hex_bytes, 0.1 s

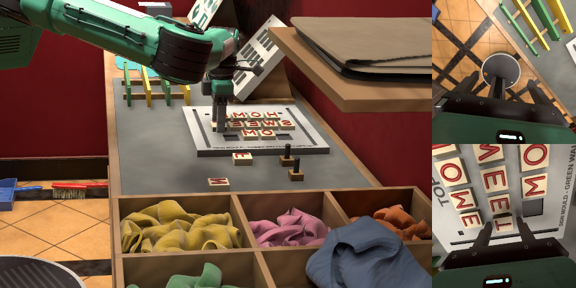R 30 594 1660, 0 100 1, 16 1 -99, 56. L -362 352 1947, 0 100 0, 73 0 -68, 110. Base. Camera 636, 1 37 93, 100 -4 0

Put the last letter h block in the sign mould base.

80180078E8008008007E1800800800800800800000800800800
